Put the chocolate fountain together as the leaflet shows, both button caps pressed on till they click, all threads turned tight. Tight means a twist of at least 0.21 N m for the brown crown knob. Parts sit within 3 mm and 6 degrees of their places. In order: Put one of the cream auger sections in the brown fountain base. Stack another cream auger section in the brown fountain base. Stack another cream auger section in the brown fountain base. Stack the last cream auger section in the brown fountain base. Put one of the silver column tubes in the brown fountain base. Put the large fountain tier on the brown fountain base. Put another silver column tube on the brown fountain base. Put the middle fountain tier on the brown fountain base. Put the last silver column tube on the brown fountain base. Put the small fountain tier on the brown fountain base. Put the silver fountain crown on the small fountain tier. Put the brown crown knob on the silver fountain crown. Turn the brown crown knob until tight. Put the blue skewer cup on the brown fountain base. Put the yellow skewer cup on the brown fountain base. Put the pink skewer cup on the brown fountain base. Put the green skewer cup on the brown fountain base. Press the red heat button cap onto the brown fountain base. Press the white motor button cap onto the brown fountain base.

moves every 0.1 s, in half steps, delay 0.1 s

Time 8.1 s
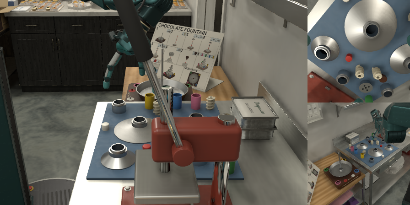C525 R486595485500600500596500529148t500416653i573542653m427542653e450532530

hold
Rt500506500i495497500m505497500
Rt500512500i490494500m510494500
Ri490494500m510494500
Rt500509500i491495500m509495500
Rt500506500i491495500m509495500
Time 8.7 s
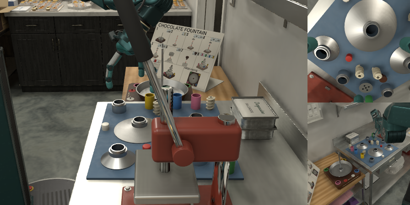C525 R486595485500600500596500529128t500427653i563536653m437536653e450532530

Rt500505500i491495500m509495500
Rt500505500i491495500m509495500
Rt500507500i491495500m509495500
R500500500500498500500t500508500i490495500m510495500
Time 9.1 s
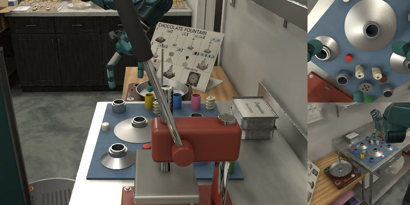C525 R486595485500600500596500529105t500435653i551530653m449530653e450532530

R505500504t500508500i490494500m510494500
R511504509498494499500t500508500i490494500m510494500
R518506516498490499500t500508500i490494500m510494500
R523510525497486497500t500508500i490494500m510494500
